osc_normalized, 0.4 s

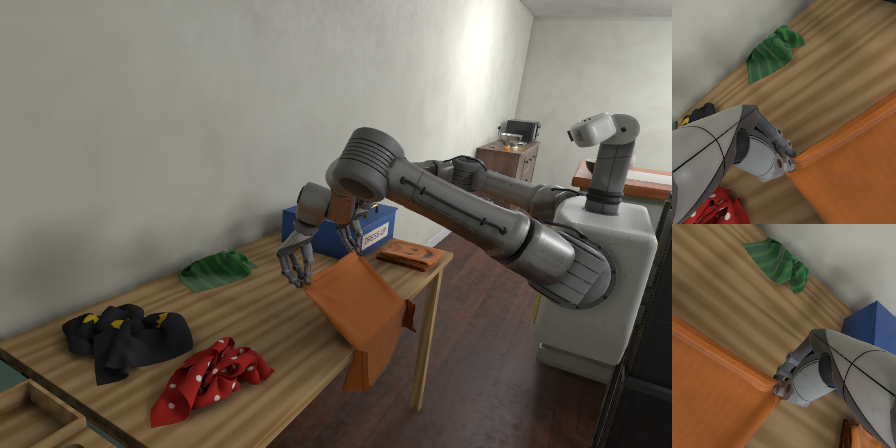R 689 -135 912, -35 -1 -94, 94 1 -35, 0, tips 17 41 134, 25 55 136, 6 53 136, -11 51 132. L 687 153 912, -35 0 -94, -94 -1 35, 0, tips 17 -41 135, 26 -57 136, 5 -55 136, -11 -52 132. Base. Camera 85 1065 1426, 47 -83 -31, -86 -51 7

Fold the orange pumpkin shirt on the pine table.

[0.260, 0.003, -0.231, 0.000, 0.000, 0.000, 1.00, 0.000, 0.000, 0.000, 0.000, 0.000, 0.000, 0.000, 0.000, 0.000, 0.000, 0.000, 0.000, 0.258, 0.002, -0.230, 0.000, 0.000, 0.000, 1.00, 0.000, 0.000, 0.000, 0.000, 0.000, 0.000, 0.000, 0.000, 0.000, 0.000, 0.000, 0.000, 0.000, 0.000, 0.000]
